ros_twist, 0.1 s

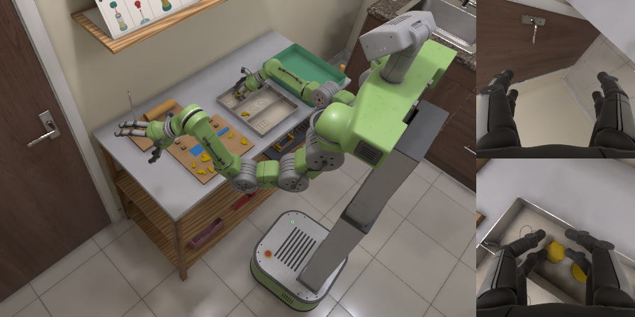R 691 -216 885, 55 27 -79, 44 -90 0, 29, tips 18 -23 146, 18 22 147, -18 23 147, -18 -22 147. L 591 492 1218, 66 38 -65, -58 -29 -76, 126, tips 18 74 147, 18 -74 147, -18 -74 147, -18 74 147. Base. Camera -69 919 2190, 31 -50 -81, -78 -62 8

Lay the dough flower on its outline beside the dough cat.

right_twist: {linear: {x: -0.013, y: 0.037, z: 0.119}, angular: {x: 0.00, y: 0.01, z: 0.13}}
right_gripper: {position: 0.033}
right_thumb: {thumb_x: 0.000, thumb_y: 0.000, thumb_z: 0.000}
right_index: {index_x: 0.000, index_y: 0.000, index_z: 0.000}
right_middle: {middle_x: 0.000, middle_y: 0.000, middle_z: 0.000}
right_ring: {ring_x: 0.000, ring_y: 0.000, ring_z: 0.000}
left_twist: {linear: {x: 0.000, y: 0.000, z: 0.000}, angular: {x: 0.00, y: 0.00, z: 0.00}}
left_gripper: {position: 0.126}
left_thumb: {thumb_x: 0.000, thumb_y: 0.000, thumb_z: 0.000}
left_index: {index_x: 0.000, index_y: 0.000, index_z: 0.000}
left_middle: {middle_x: 0.000, middle_y: 0.000, middle_z: 0.000}
left_ring: {ring_x: 0.000, ring_y: 0.000, ring_z: 0.000}
cmd_vel: {linear: {x: 0.000, y: 0.000}, angular: {z: 0.00}}
